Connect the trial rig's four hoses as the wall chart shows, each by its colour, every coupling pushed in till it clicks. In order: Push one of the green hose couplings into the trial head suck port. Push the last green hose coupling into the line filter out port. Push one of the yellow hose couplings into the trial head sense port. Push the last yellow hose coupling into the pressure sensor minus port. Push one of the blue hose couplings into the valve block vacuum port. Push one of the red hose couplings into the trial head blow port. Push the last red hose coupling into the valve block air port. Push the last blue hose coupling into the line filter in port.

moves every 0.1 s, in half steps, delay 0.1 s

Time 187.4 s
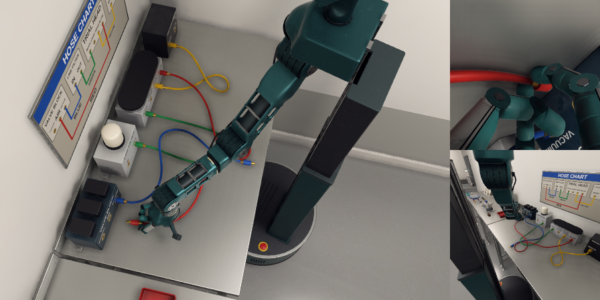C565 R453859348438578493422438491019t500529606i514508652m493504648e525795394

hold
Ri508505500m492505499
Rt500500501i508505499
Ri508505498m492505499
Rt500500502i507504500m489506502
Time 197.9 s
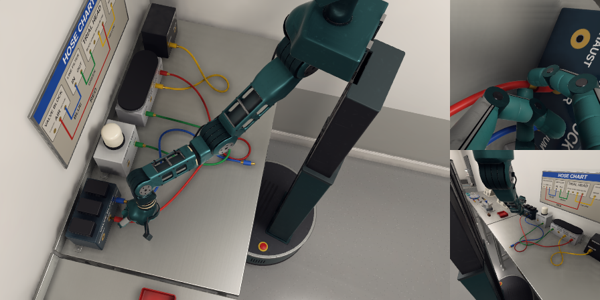C565 R440848346446583488419452533019t500529605i511506649m489506650e513786394

R484500503
R482498504500500500500
R482498504
hold
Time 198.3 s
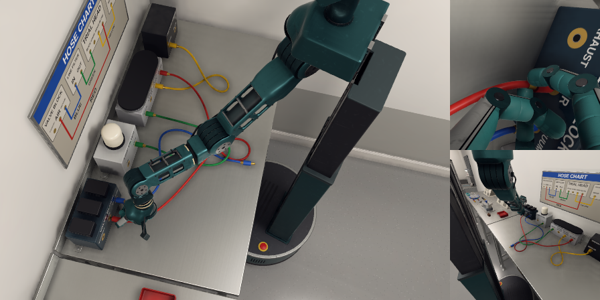C565 R438849346447584488418453532019t500529605i510506649m489506650e510784394

hold
hold
hold
R482498504
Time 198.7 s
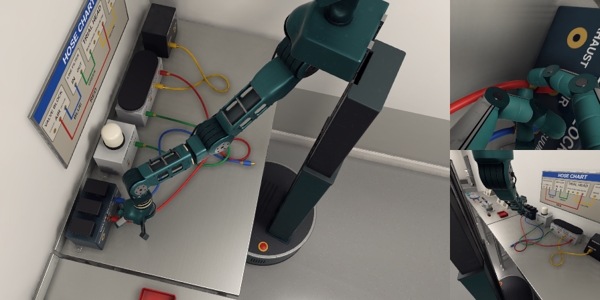C565 R438849346447584488418453532019t500529605i510506649m489506650e510783393

R474498506
R469496509t500500502
R465496510t500500499
R462498509
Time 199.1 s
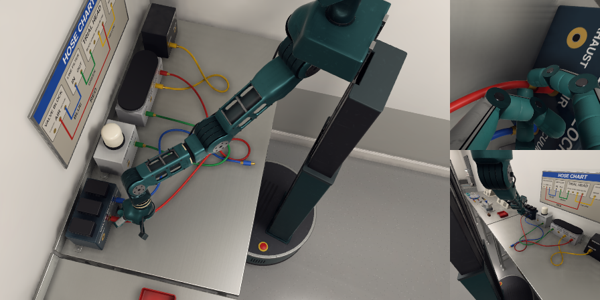C565 R437849346448584487417453532019t500529606i510506649m489506649e508781393

R462498509t500500499
hold
R469498508t500500501
R477498507
